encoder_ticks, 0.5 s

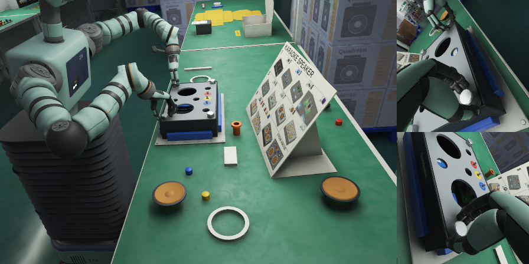R joints 64 68 -46 133 87 -83 63, 452 -133 97, 0 -2 -100, 78 63 -2, 32, tips 12 17 105, 18 62 105, 3 62 106. L joints 81 77 -67 119 119 -58 -6, 457 146 97, 0 1 -100, -22 97 1, 32, tips 13 -18 104, 18 -62 106, 3 -62 105. Torso joints 169. Base. Camera 672 -1042 612, -10 83 -54, 99 5 -9
2782,2819,1528,3557,3033,1100,2769,32,12,17,105,18,62,105,3,62,106,2967,2922,1289,3404,3403,1385,1982,32,13,-18,104,18,-62,106,3,-62,105,169,0,0,2048

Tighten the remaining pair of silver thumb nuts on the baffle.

2798,2749,1562,3298,3554,1029,1850,33,13,17,105,18,62,105,4,62,106,3063,2885,1191,3598,2934,1115,3188,32,13,-18,104,17,-62,106,3,-62,105,169,0,0,2048
